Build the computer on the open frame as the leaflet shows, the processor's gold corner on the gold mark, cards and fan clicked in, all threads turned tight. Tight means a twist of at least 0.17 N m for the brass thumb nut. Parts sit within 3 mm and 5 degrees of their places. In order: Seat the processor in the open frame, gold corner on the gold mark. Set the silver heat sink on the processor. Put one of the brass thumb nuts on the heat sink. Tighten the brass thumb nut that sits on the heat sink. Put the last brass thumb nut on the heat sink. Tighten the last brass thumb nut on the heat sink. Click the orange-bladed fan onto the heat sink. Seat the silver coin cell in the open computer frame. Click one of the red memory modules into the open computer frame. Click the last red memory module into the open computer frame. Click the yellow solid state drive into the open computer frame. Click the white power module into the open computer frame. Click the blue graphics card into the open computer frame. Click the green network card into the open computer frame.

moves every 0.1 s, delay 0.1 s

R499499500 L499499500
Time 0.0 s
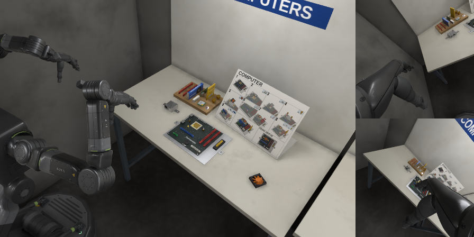C544 R443694461500600500551500586096t515488623i521606624m504606625r487607622l472604602e431705390 L369697533500600500448500414096t515512623i521394624m504394625r487393622l472396602e286666547

B501498500
B504494498
R499499500 B509488497
B514482495
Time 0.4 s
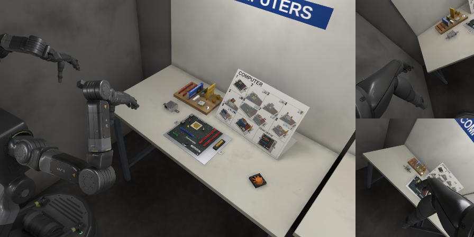C544 R444694460500600500552500586096t515488623i521606624m504606625r487607622l472604602e432705390 L370696533500600500448500415096t515512623i521394624m504394625r487393622l472396602e288666547

B518475494
B522469492
B526464491
B530460490
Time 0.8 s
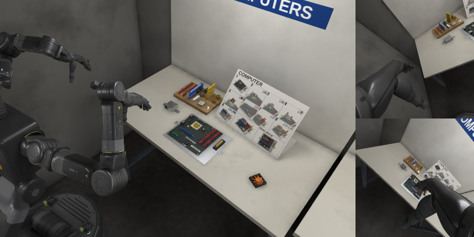C544 R458694459500600500553500585096t515488623i521606624m504606625r487607622l472604602e443705389 L386697533500600500446500416096t515512623i521394624m504394625r487393622l472396602e302666548

B533455488
B535451487
B537447487
B540444486
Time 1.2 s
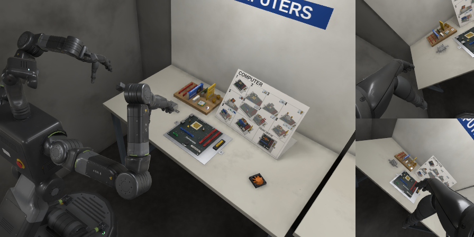C544 R482694455500600500556500583096t515488623i521606624m504606625r487607622l472604602e463705386 L413697532500600500443500418096t515512623i521394624m504394625r487393622l472396602e328666550

B541442485
B543440484
B544439485
B543440485
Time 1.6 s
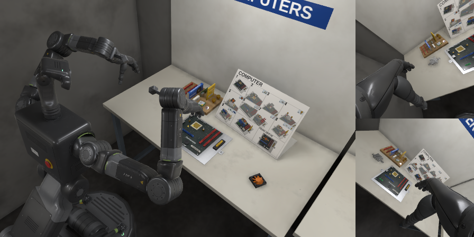C544 R513694449500600500560500580096t515488623i521606624m504606625r487607622l472604602e490705381 L447697529500600500440500420096t515512623i521394624m504394625r487393622l472396602e362666551

B542440485
B542441485
B542442485
B539446486
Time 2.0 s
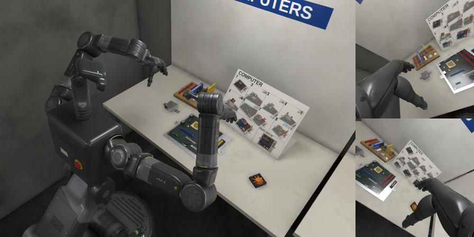C544 R544694442500600500563500577096t515488623i521606624m504606625r487607622l472604602e519705375 L481697524500600500436500423096t515512623i521394624m504394625r487393622l472396602e397666550

B537448486
L497499500 B534452488
B532455489
B529461490
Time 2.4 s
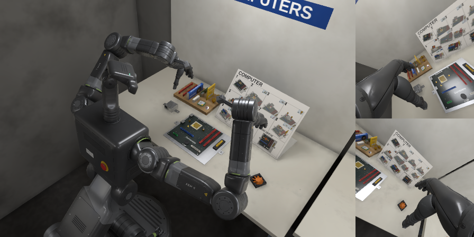C544 R570694435500600500566500575096t515488623i521606624m504606625r487607622l472604602e543705369 L510697520500600500433500425096t515512623i521394624m504394625r487393622l472396602e428666549

B525466491
B521471492
B517476494
B512483496
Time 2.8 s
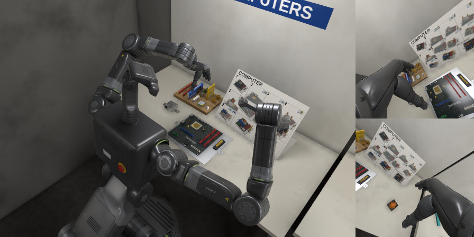C544 R587694430500600500568500573096t515488623i521606624m504606625r487607622l472604602e559705364 L529697516500600500432500427096t515512623i521394624m504394625r487393622l472396602e449666547

B508489497
hold
hold
hold
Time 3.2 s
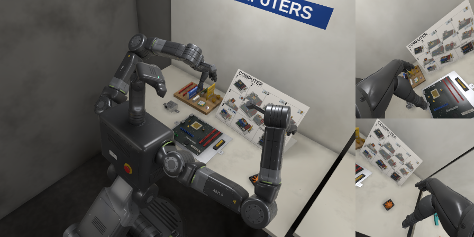C544 R592694428500600500569500573096t515488623i521606624m504606625r487607622l472604602e565705362 L535697515500600500431500428096t515512623i521394624m504394625r487393622l472396602e457666546

hold
hold
hold
hold
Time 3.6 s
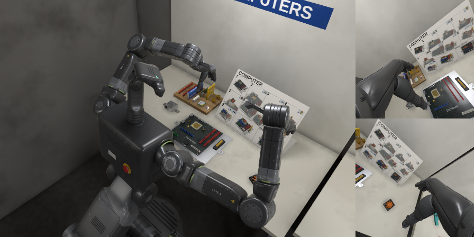C544 R591694428500600500569500573096t515488623i521606624m504606625r487607622l472604602e564705362 L534697515500600500431500428096t515512623i521394624m504394625r487393622l472396602e457666546

hold
hold
hold
R499499500 L499500499498500500500
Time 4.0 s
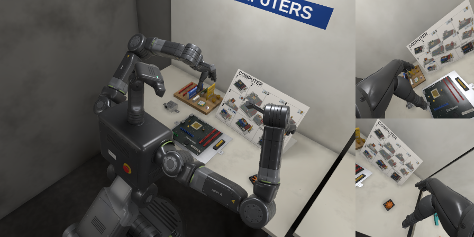C544 R591694428500600500569500573096t515488623i521606624m504606625r487607622l472604602e564705362 L534697515500600500431500428096t515512623i521394624m504394625r487393622l472396602e457666546

L499502496496500499500
L499504493492500499500e498502503
L498505491489500499500e495501504
L498505488485500498500e494503506
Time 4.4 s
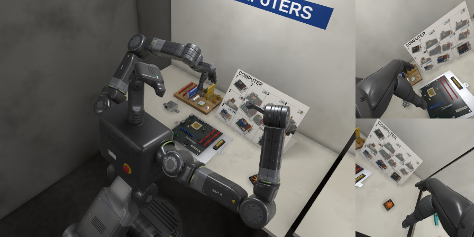C544 R591694428500600500569500573096t515488623i521606624m504606625r487607622l472604602e564705362 L534698512501600492431495428096t515512623i521394624m504394625r487393622l472396602e457667547

L497505483481500498500e493505508
L496504480476499498500e492507510
L495502477473498498500e491508511
L494498475469496498500e488508512
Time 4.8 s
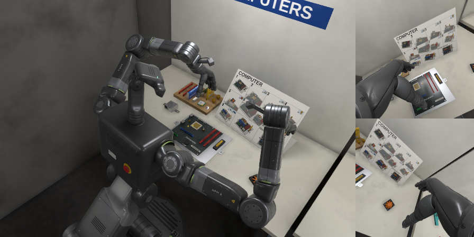C544 R591694428500600500569500573096t515488623i521606624m504606625r487607622l472604602e564705362 L534700504504593464431476431096t515512623i521394624m504394625r487393622l472396602e453669550

L494493473465494499500e486509513
L493487473461492500500e485511514
L492479474458491501500e484513515
L492471478455489503500e482514515
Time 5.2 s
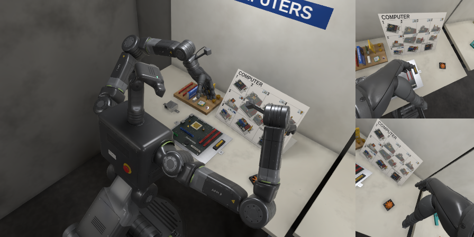C544 R591694428500600500569500573096t515488623i521606624m504606625r487607622l472604602e564705362 L532696491510564424437445445096t515512623i521394624m504394625r487393622l472396602e448673555

L493463483452487505500e482514514
L495457492449485507500e478516515
L497451503446483509500e477516514
L500449517444482512500e475518514
